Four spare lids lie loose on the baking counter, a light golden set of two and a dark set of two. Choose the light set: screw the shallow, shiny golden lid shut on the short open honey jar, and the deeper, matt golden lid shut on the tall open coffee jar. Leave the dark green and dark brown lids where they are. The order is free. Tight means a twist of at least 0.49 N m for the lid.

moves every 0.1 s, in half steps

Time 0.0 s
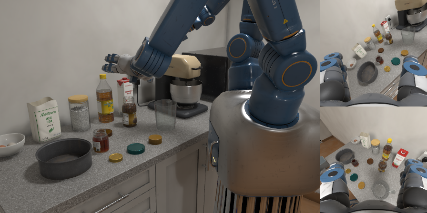C517 R507517575413549504510511599115t500428616i515570617m485570617e599442531 L478532457464528589589540523115t500572616i515429617m485429617e546457400

hold
L501500501
L503504506498500496500
L508512515494502489500
L512520525491502483500
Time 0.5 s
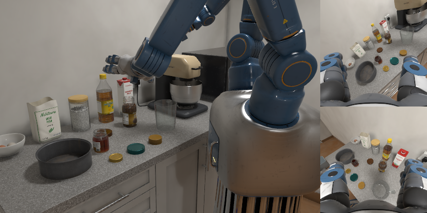C517 R507517575413549504510511599115t500428616i515570617m485570617e599442532 L479534458466531588590537522115t500572616i515429617m485429617e546457400

L517526532488502478500e498498509
L521532536483502474500e498498509
L524538536479498470500e498496514
L526542537475494469500e498494517
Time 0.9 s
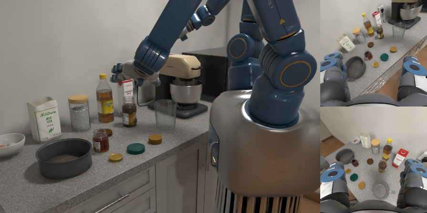C517 R507517575413549504510511599115t500428616i515570617m485570617e599442532 L483541466474548584596521519115t500572616i515429617m485429617e545456403

L524542536472490471500e497494519
L520542535469486474500e495494523
L516538533468480479500e495494526
L508530529471474487500e498494526
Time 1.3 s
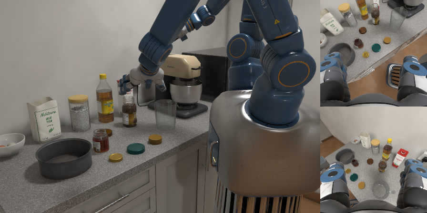C517 R507517575413549504510511599115t500428616i515570617m485570617e599442532 L487550474477569568596506526115t500572616i515429617m485429617e544455408

L500518530474470495500e498494526
L493504534480466504500e498494528
L486492536488464510500e497494530
L485486537496462516500e496496528
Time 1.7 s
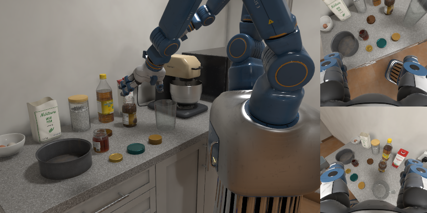C517 R507517575413548504510511599115t500428616i515570617m485570617e599442532 L486552481461578550587513548115t500572616i515429617m485429617e543454414

L483484536505462518500e491500527
L484480535512464519500e488502527
L487480532519468518500e487504526
L493480531525472517500e484506523
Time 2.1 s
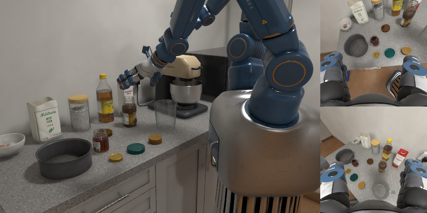C517 R507517575413549504510511599115t500428616i515570617m485570617e599442532 L482548489439567542569518570115t500572616i515429617m485429617e541454419

L497478530528476517500e485508522
L501478528528482514500e487508520
L504478528527486512500e489506517
L507480525524490509500e491506516
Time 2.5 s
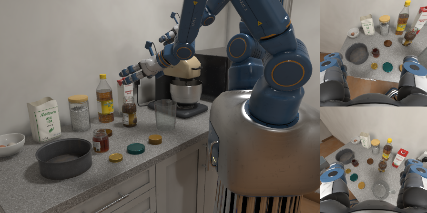C517 R507517575413549504510511599115t500428616i515570617m485570617e599442532 L482543495427551545556509582115t500572616i515429617m485429617e538456424

L505482521520494508500e492506512
L503486514516496506500e495504509
L503492508510498504500
hold
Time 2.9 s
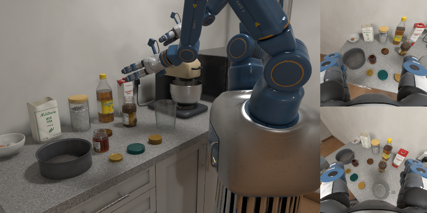C517 R507517575413549504510511599115t500428616i515570617m485570617e599443531 L483540499423542548553502585115t500572616i515429617m485429617e537457426

hold
hold
R498514490515492495500t500504500i500495500m500495500 L489504512t500496500i500505500m500505500
R495528479533480487500t500510500i500489500m500489500 L476510529500502500500t500495500
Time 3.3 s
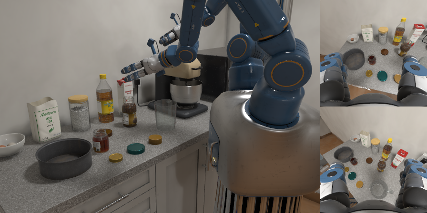C517 R506519573414551504506502600115t500430616i515568618m485568618e599443532 L482541500423542548553501585115t500570616i515432618m485432618e536457427

R490542469553466478500t500511500i500489500m500489500 L460518550500506500500i500505500m500505500
R487552464568452473500t500511499i500490499m500490499 L446524565501508501500t500496500i500504500m500504500
R486552462574440470500t500502500i500499500m500499500 L439526572501508501500t500498501i500502501m500502501
R489548465574434467500t500511501i500492501m500492501 L439526575501510501500t500489503i500508502m500508502
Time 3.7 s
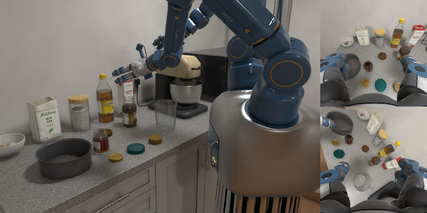C517 R504529566425566502465457583095t500440616i515558618m485558618e596443535 L470546515426541553558501581107t500566616i515436618m485436618e527466434

R490544466571430467500t500502500i500498500m500498500 L439524575503512503500t500498500i500501500m500501500
R490540469567426469500t500509500i500492500m500492500 L441524573503512503500t500489502i500508501m500508501
R490540472561424469500t500498499i500501499m500501499 L441524573503512503500t500482501i500514501m500514501
R492540473555422469500 L442524572503514503500t500501499i500499499m500499499
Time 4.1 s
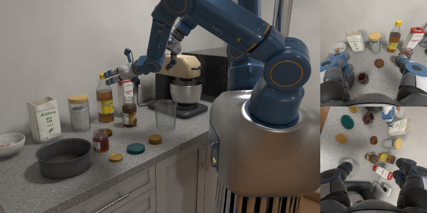C517 R501538559441581501421443523085t500446616i515553618m485553618e588443538 L457552531430539560565501576084t500552619i515446619m485446619e518478443

R493536475547424470500 L445522566503512503500t500508497i500494498m500494498
R493532475540426471500 L449520562503510503500
R496532475534428474500 L453518560503510503500
R495532476530428476500 L454520559501510501500
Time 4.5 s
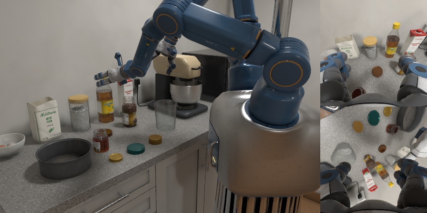C517 R500546554460591498416462461090t500443616i515556617m485556617e580445543 L445556544434537566571501571102t500563616i515438618m485438618e512491451

R492530476527426476500 L454520559501510501500t500502500
R490534475524418473500 L449520564503508503500
R489542471524408471500e448566604 L445522569503508503500
R487550467520404469500 L453518557
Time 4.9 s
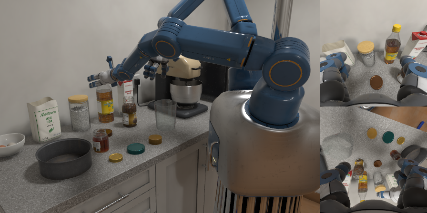C517 R497554548482598496453488412091t500443616i515556617m485556617e571455562 L434561558438535570575501566104t500564616i515438617m485438617e511509462

R486552465513406471500 L468512541500504503500
R489548465508424477500 L483506522
R493538469505446483500
R499520480501472490500
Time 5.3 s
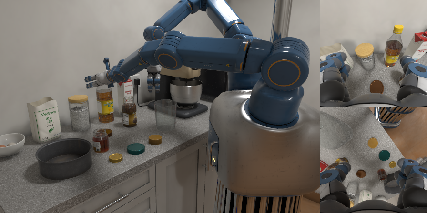C517 R495564541500600497502497400091t500443616i515556617m485556617e555470574 L430563562439535571576502565104t500564616i515438617m485438617e513518469

R501506493500490497500
hold
hold
hold
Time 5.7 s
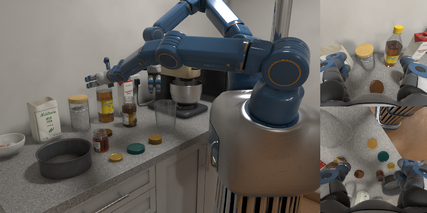C517 R495564541500600497504497400091t500443616i515556617m485556617e554472574 L430563562438535571576502565104t500564616i515438617m485438617e513518469

R501504499 L499504499
R501512499e500516503 L500512500e500514500
R501524501e501530501 L501524501e500524500
R501534501e503538500 L501534501e500534500
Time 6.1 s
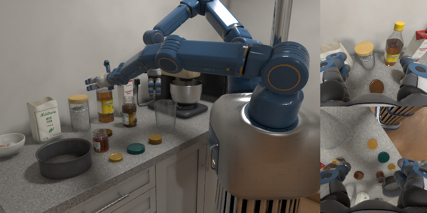C517 R495568541500600497503497400091t500443616i515556617m485556617e554475575 L430567562438535571576502565104t500564616i515438617m485438617e513522469

R500542500e500542500 L500540500e499542499
R500550500e496546502 L501550499e499550499
R501552499e494548503 L501552499e499552499
R501546499e497544500 L500546500e500546500
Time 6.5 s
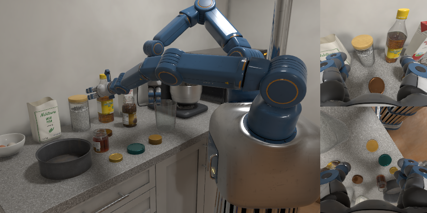C517 R495579541500600497503497400091t500443616i515556617m485556617e553485575 L430578562438535571576501565104t500564616i515438617m485438617e512532469

R500540500e500540500 L500540500e501542501
R500536500e501538499 L503536500e500538500
R503538500e501540499 L503538500e500540500
R501540501e500542500 L500542500e500542500
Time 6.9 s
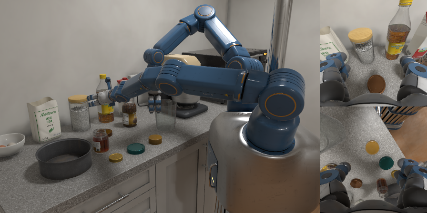C517 R495588541500600497503497400091t500443616i515556617m485556617e553494575 L430586562438535571576502565104t500564616i515438617m485438617e512541469

R500542500e499542501 L500542500e501544501
R500540500e500540500 L500538500e500540500
R501540499e500540500 L501540499e500540500
R501538499e500540500 L503540500e500540500
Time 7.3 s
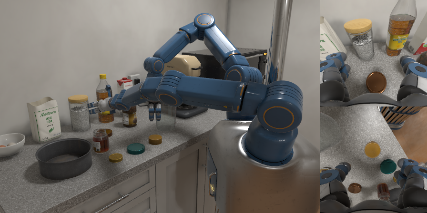C517 R495597540500600497503497400091t500443616i515556617m485556617e553503575 L430596562438535571576502565104t500564616i515438617m485438617e512550469

R501538501e500540500 L501540501e500540500
R501538501e500538500 L500538500e500540500
R500536500e500538500 L500534500e500536500
R501536499e501538499 L501534499e500536500
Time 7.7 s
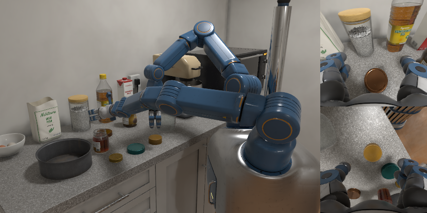C517 R495605541500600497503497400091t500443616i515556617m485556617e553511575 L430604562438535571576502565104t500564616i515438617m485438617e512559469

R501540499e500542500 L503540500e500540500
R501540501e500542500 L500540500e500542500
R500534500e503536497 L500534500e500536500
R500522500e506528497 L500522500e500524500
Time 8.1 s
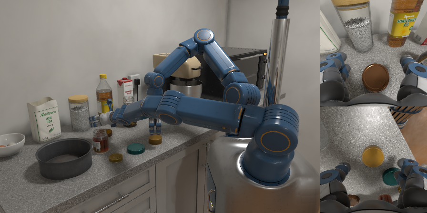C517 R495614541500600497503497400091t500443616i515556617m485556617e554520575 L430612562439535571576502565104t500564616i515438617m485438617e512567469

R501510499e504516498 L503510500e501512501
hold
hold
hold
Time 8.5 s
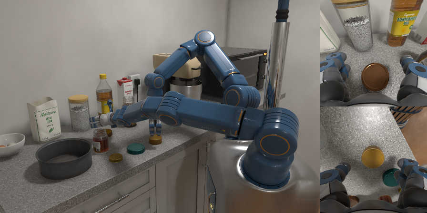C517 R495614541500600497503497400091t500443616i515556617m485556617e554522574 L431612562438535571576502565104t500564616i515438617m485438617e513568469

hold
R500502500i500499500m500499500 L500500500
R500514500t500505500i500495500m500495500
R500530500
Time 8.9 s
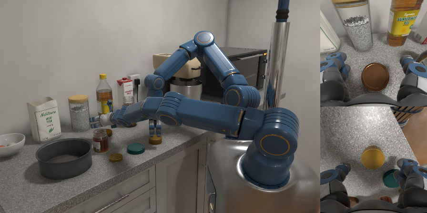C517 R495616541500600497503497400087t500444616i515554617m485554617e554523575 L430613562438535571576502565104t500564616i515438617m485438617e513568469

R501546501i500495500m500495500
R501554501t500505500i500495500m500495500
R501546499t500505500i500495500m500495500
R501530499t500505500i500495500m500495500
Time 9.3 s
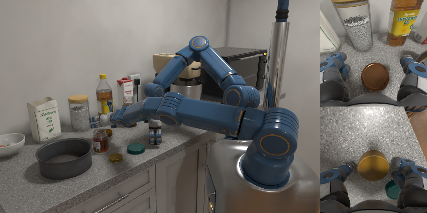C517 R495626541500600497503497400076t500450616i515549617m485549617e549528577 L430613562438535571576502565104t500564616i515438617m485438617e513568469

R501514501t500505500i500495500m500495500
Rt500505500i500495500m500495500
Rt500505500i500495500m500495500
Rt500505500i500495500m500495500
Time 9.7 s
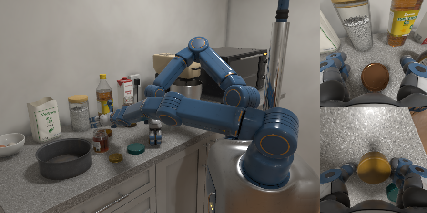C517 R495628541500600497503497400066t500455616i515544617m485544617e548529577 L430613562438535571576502565104t500564616i515438617m485438617e513568469

Rt500505500i500495500m500495500
R501500499t500505500i500495500m500495500
Rt500505500i500495500m500495500
Rt500500499i500495500m500495500
Rt500505499i500497499m500497499
R500496500t500515496i500490498m500490498
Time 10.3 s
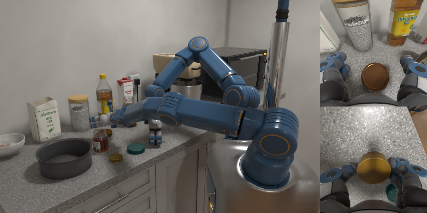C517 R495628541500600497503497400059t500458616i515539617m485539617e548529577 L430613562438535571576502565104t500564616i515438617m485438617e513568469

R497478503t500524492i500484495m500484495
R489458509500498500500t500524491i500482494m500482494
R471436525500486500500t500524491i500480494m501480494e517488502
R451422545500474500500
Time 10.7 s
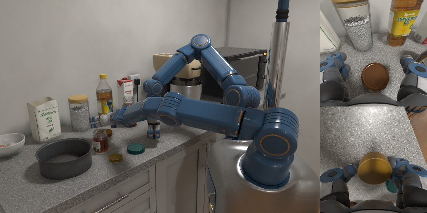C517 R492619543500600497508497400055t500461615i516539617m484539617e551526576 L430613562438535571576502565104t500564616i515438617m485438617e513568469

R436424561500460500500
R426430565500450500500i499480494
R424432568500444500500
R422434570500442500500 L503500500
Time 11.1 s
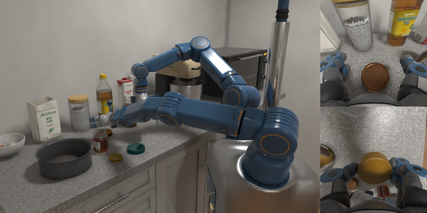C517 R476603557501600497541496409055t500461615i516538617m484539617e549530578 L430613562438535571576502565104t500564616i515438617m485438617e513568469

R422434570501442499500 L520502505503504500500
R422436567503442500500 L541504508506508503500
R428440561501450501500 L561508513510514507500
R436446558501460501500 L577508517516518509500
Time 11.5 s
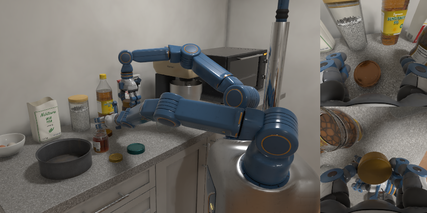C517 R460589571503600497574496433055t500461615i515538617m484539617e536538574 L438614564442530576579501561104t500564616i515438617m485438617e510568463

R447456549501470501500 L590506520517520511500
R458466537503480500500 L599506523516520509500e486532460
R475478521503490500500 L599508531512514508500
R492492509 L594512543506508503500
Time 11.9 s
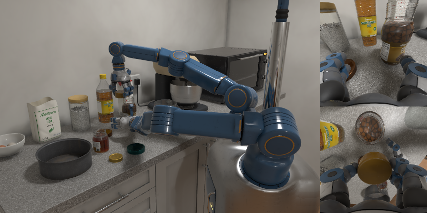C517 R451581579503600498584496446055t500461615i515538617m484539617e523544563 L458616569450518585586500550104t500564616i515438617m485438617e507574455

L569514549
L529512548500500500500
L501508531
L496504513
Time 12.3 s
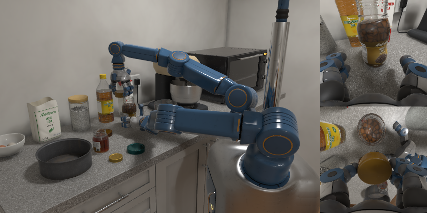C517 R451581580503600498584497446055t500461615i515538617m484539617e523544563 L467618578451517586587500549104t500564616i515438617m485438617e510576464

hold
Rt500523492m502480494
Li500501500m500501500
L495502509t500495500i500505500m500505500
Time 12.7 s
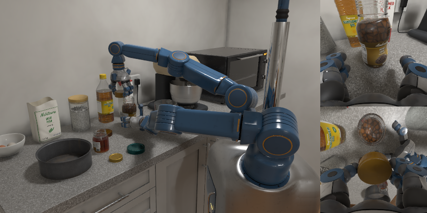C517 R451581580503600498584497446055t500461615i516538617m484539617e523544563 L467618579451517586587500549104t500564616i515438617m485438617e510576464

L488504525
L482506543i500505500m500505500
L474508558t500496500i500505500m500505500
L473508554t500496500i500505500m500505500
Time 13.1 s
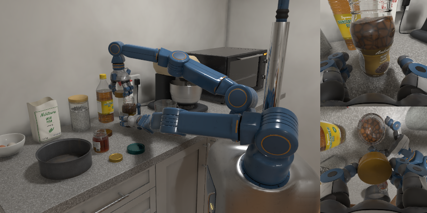C517 R451581580503600499584497446055t500461615i516538617m484539617e523544563 L462620587452517586587500549093t500559616i515443617m485443617e516583474

L480506539t500496500i500505500m500505500
L490506520t500496500i500505500m500506500
Lt500496500i500506500m500506500
Lt500495500i500505500m500505500
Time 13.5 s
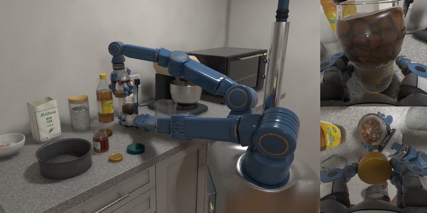C517 R451581580503600498584497446055t500461615i516538617m484539617e523544563 L459621593451518586587500549085t500555616i515448617m485448617e523590482

Lt500495500i500506500m500505500
Lt500495500i500505500m500505500
Ri498480494m503480494 Lt500495500i500505500m500501500
Lt500495500i500505500
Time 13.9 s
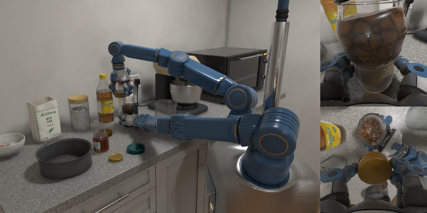C517 R451581580503600498584497446055t500461615i516538617m484539617e523544563 L459621593451518586587500549074t500550616i515454617m485452617e523590481

Lt500501500i500505500
Li500505500
Lt500494500m500506500
Lt500483497i500511498m500513499
Lt500474494i500517496m500520497
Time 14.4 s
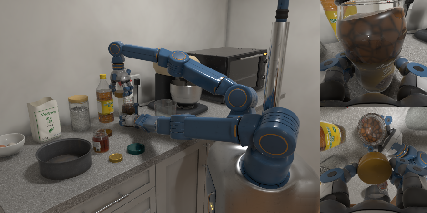C517 R451581580503600498584497446055t500461615i515538617m484539617e523544563 L459621593451518586587500549071t500548616i515457617m485452617e523590481

Lt500474494i500519496m500521497
Lt500474493i500521495m500523496
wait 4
L501498499
hold
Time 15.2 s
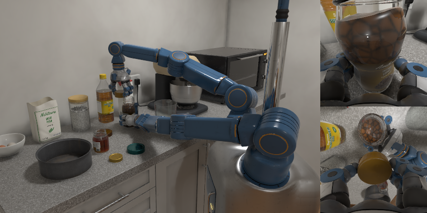C517 R451581580503600498584497446055t500461615i515538617m484539617e523544563 L459621593451518586587500549069t500547616i515458617m484453617e523590481

hold
R508500512
R517502529
R526506548
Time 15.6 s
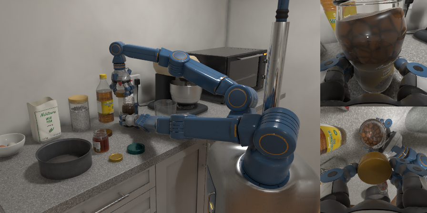C517 R452582583503600499584497446055t500461615i515538617m484539617e524544564 L459621593451518586587500549069t500547616i515458617m484453617e522590481

R531508558
R529512554
R523514540
R512516522i497480494m504479494
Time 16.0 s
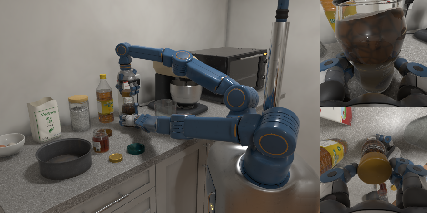C517 R458584594503600498584497446055t500461615i515538617m484539617e528544570 L459621593451518586587500549069t500547616i515458617m484453617e522590481

R505516507
R501518501e505512510
R501516499
hold
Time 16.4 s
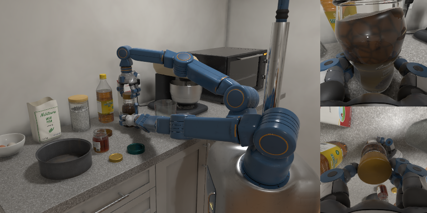C517 R458588595503600498584497446055t500461615i515538617m485539617e530546572 L459621593451518586587500549069t500547616i515458617m484453617e522590481

hold
R500498500
hold
hold
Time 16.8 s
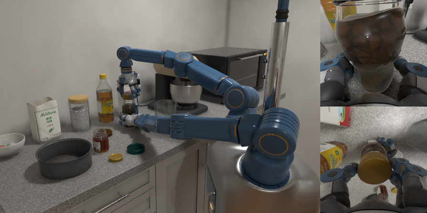C517 R458589595503600498584497446055t500461615i515538617m485539617e530546572 L459621593451518586587500549069t500547616i515458617m484453617e522590481

R501508499
R501516499
R501516501
R500512500
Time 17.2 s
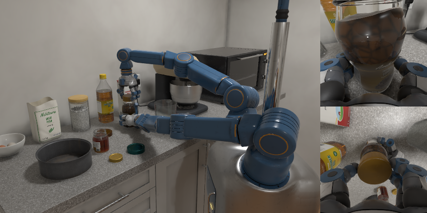C517 R458591595503600498584497446055t500461615i515538617m485539617e530547573 L459621593451518586587500549069t500547616i515458617m484453617e522590481

R501508499
R503504500
R501504501500506500500
R501504501500516500500
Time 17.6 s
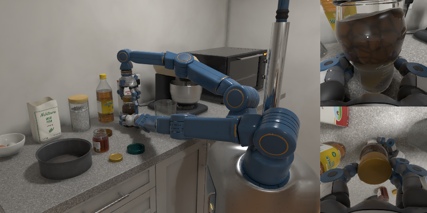C517 R458592595503600498583497445055t500461615i515538617m485539617e530547573 L459621593451518586587500549069t500547616i515458617m484453617e522590481

R501504501500540500500 Lm502523496
R501504501500568500500
R503504500501592501500
R503504500501606501500e515492511
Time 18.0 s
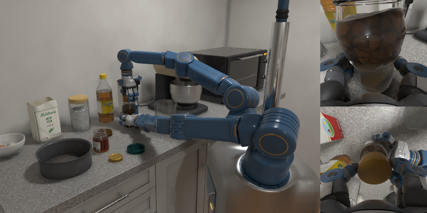C517 R458592595502600497550497413055t500461615i516538617m485539617e531546574 L459621593452518586587500549069t500547616i515458617m485453617e522590481

R503504500500612500500 L500498500
R503504500500614500500
R503504497500614500500
R503504497500614500500
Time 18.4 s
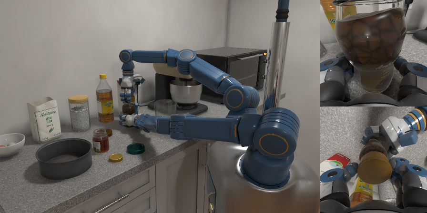C517 R459592595499600497479497402055t500461615i516538617m485539617e534543575 L460621592452518586587500549069t500547616i515458617m485453617e522590481

R501504499501612499500e510490501
R500504497500612500500
R500504497500614500500
R501504496499614499500
